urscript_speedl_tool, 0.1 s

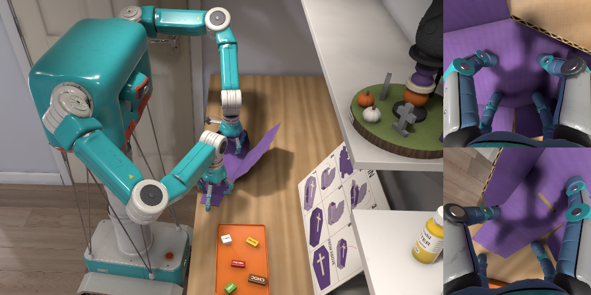R -19 991 903, 1 100 1, 97 -1 -25, 61, tips 0 -37 117, 78 0 121, 0 38 118, -80 0 120. L 40 984 1124, 1 100 -1, -50 1 87, 69, tips 0 41 123, 41 0 123, 0 -41 123, -41 0 123. Base. Camera 998, 0 66 75, 100 -1 0

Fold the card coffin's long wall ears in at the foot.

speedl(in_tool([0.000, 0.000, 0.000, 0.00, 0.00, 0.00]), a=5) # right
rq_move(162) # right
set_thumb([0.000, -0.072, 0.032]) # right
set_index([0.000, 0.000, 0.000]) # right
set_middle([0.000, 0.103, 0.046]) # right
set_ring([0.000, 0.000, 0.000]) # right
speedl(in_tool([0.000, 0.000, 0.000, 0.00, 0.00, 0.00]), a=5) # left
rq_move(111) # left
set_thumb([0.000, 0.000, 0.000]) # left
set_index([0.000, 0.000, 0.000]) # left
set_middle([0.000, 0.000, 0.000]) # left
set_ring([0.000, 0.000, 0.000]) # left
set_base([0.000, 0.000, 0.00])
